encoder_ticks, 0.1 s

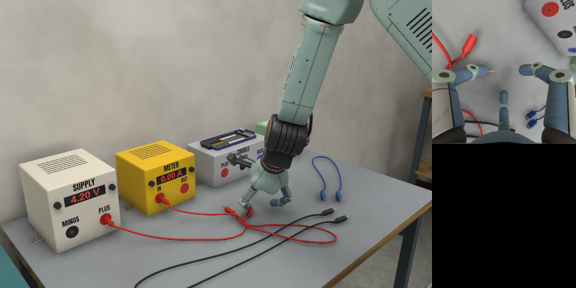R joints -3 32 126 51 -21 38, 486 -38 29, 47 -24 -85, -4 -97 26, 59, tips 0 -38 140, 32 19 139, -32 18 139. Torso joints 276. Base. Camera -104 636 514, 69 -62 -36, -67 -74 0
2009,2409,3476,2634,1811,2480,59,0,-38,140,32,19,139,-32,18,139,276,0,0,2048

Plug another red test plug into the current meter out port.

2005,2381,3480,2680,1826,2425,37,0,-26,133,22,13,133,-22,13,132,276,0,0,2048
